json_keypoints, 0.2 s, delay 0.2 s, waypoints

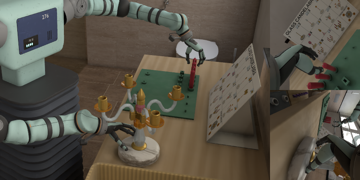R 469 36 37, 80 14 -59, -12 99 8, 78, tips 3 -6 103, 14 87 105, 3 84 106. L 458 577 154, 1 0 -100, -98 -18 -1, 34, tips 13 -16 105, 20 -63 105, 5 -63 105. Base. Camera 1036 -834 818, -47 74 -48, 84 55 2
{"right": {"points": [372.9, 18.8, 107.2, 474.5, -12.9, 33.0, 462.8, 84.6, 40.7], "thumb": [3.2, -5.5, 103.5], "index": [13.6, 87.2, 104.5], "middle": [2.9, 83.9, 105.6]}, "left": {"points": [457.6, 577.2, 273.6, 431.4, 572.6, 153.4, 485.1, 582.1, 153.7], "thumb": [12.6, -15.7, 104.6], "index": [20.1, -62.8, 105.4], "middle": [5.2, -62.8, 105.5]}, "base": [0.0, 0.0, 0.000]}

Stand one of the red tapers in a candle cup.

{"right": {"points": [374.5, 17.9, 101.8, 475.1, -13.1, 27.2, 464.4, 80.7, 33.9], "thumb": [12.9, -3.4, 105.3], "index": [18.0, 82.9, 106.1], "middle": [3.0, 83.4, 105.6]}, "left": {"points": [457.7, 577.2, 258.6, 431.6, 572.6, 138.4, 484.9, 582.1, 138.7], "thumb": [12.6, -16.4, 104.2], "index": [20.3, -62.5, 105.5], "middle": [5.6, -62.2, 105.6]}, "base": [-0.2, 0.1, 0.000]}
